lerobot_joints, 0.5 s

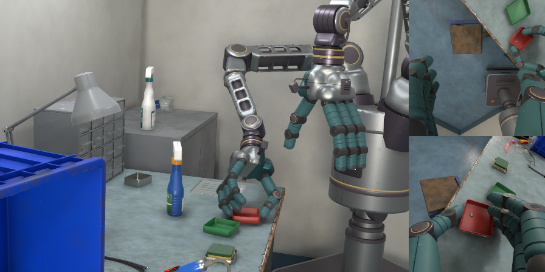R joints 26 81 42 98 20 -17 -34, 806 198 43, 49 66 -58, 87 -42 26, 59, tips 0 -48 231, 37 39 233, 0 39 233, -37 54 235. L joints 3 37 -14 80 -12 59 82, 752 414 274, 0 0 -100, 0 -100 0, 202, tips 0 120 232, 37 -117 234, 0 -117 234, -37 -117 234. Torso joints 106. Camera 1766 1417 578, -53 -83 -20, -85 53 5
{"right_j1.pos": 25.7, "right_j2.pos": 81.0, "right_j3.pos": 42.4, "right_j4.pos": 97.9, "right_j5.pos": 20.3, "right_j6.pos": -16.6, "right_j7.pos": -33.7, "right_grip.pos": 29, "right_thumb_x.pos": 0.0, "right_thumb_y.pos": -47.7, "right_thumb_z.pos": 231.2, "right_index_x.pos": 36.8, "right_index_y.pos": 39.5, "right_index_z.pos": 233.0, "right_middle_x.pos": 0.0, "right_middle_y.pos": 39.5, "right_middle_z.pos": 233.0, "right_ring_x.pos": -36.8, "right_ring_y.pos": 53.7, "right_ring_z.pos": 235.3, "left_j1.pos": 3.1, "left_j2.pos": 37.0, "left_j3.pos": -14.4, "left_j4.pos": 79.9, "left_j5.pos": -12.5, "left_j6.pos": 59.4, "left_j7.pos": 81.6, "left_grip.pos": 100, "left_thumb_x.pos": 0.0, "left_thumb_y.pos": 119.5, "left_thumb_z.pos": 231.8, "left_index_x.pos": 36.8, "left_index_y.pos": -116.9, "left_index_z.pos": 234.5, "left_middle_x.pos": 0.0, "left_middle_y.pos": -116.9, "left_middle_z.pos": 234.5, "left_ring_x.pos": -36.8, "left_ring_y.pos": -116.9, "left_ring_z.pos": 234.5, "t1.pos": 105.8}

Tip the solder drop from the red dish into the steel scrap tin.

{"right_j1.pos": 23.8, "right_j2.pos": 75.4, "right_j3.pos": 42.1, "right_j4.pos": 100.7, "right_j5.pos": 23.5, "right_j6.pos": -16.3, "right_j7.pos": -31.7, "right_grip.pos": 30, "right_thumb_x.pos": 0.0, "right_thumb_y.pos": -45.9, "right_thumb_z.pos": 230.6, "right_index_x.pos": 36.9, "right_index_y.pos": 42.9, "right_index_z.pos": 234.1, "right_middle_x.pos": 0.0, "right_middle_y.pos": 42.9, "right_middle_z.pos": 234.1, "right_ring_x.pos": -36.9, "right_ring_y.pos": 43.4, "right_ring_z.pos": 233.3, "left_j1.pos": 3.1, "left_j2.pos": 37.0, "left_j3.pos": -14.4, "left_j4.pos": 79.8, "left_j5.pos": -12.5, "left_j6.pos": 59.4, "left_j7.pos": 81.6, "left_grip.pos": 100, "left_thumb_x.pos": 0.0, "left_thumb_y.pos": 119.6, "left_thumb_z.pos": 231.8, "left_index_x.pos": 36.8, "left_index_y.pos": -116.9, "left_index_z.pos": 234.5, "left_middle_x.pos": 0.0, "left_middle_y.pos": -116.9, "left_middle_z.pos": 234.5, "left_ring_x.pos": -36.8, "left_ring_y.pos": -116.9, "left_ring_z.pos": 234.5, "t1.pos": 105.9}
